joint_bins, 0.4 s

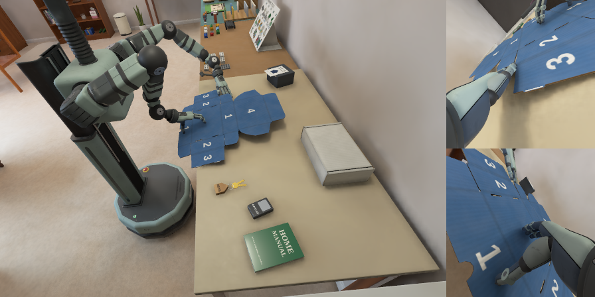R joints 116 -9 44 135 65 58 32, 395 -26 787, 26 3 -97, 89 38 25, 81, tips 13 -16 100, 18 95 101, 3 95 102, -11 96 99. L joints 106 39 19 73 -24 -42 -79, 545 242 764, -5 -22 -97, -41 89 -18, 24, tips 47 -87 63, 22 -121 81, 4 -127 88, -15 -122 82. Torso joints 639. Base. Camera 549 -844 1462, -2 69 -72, 99 -7 -9

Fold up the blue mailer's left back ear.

136 162 137 122 82 92 59 255 128 128 128 128 128 128 128 128 128 128 128 128 128 128 128 128 128 128 128 77 128 128 128 128 128 128 128 128 128 128 128 128 128 128 128 128
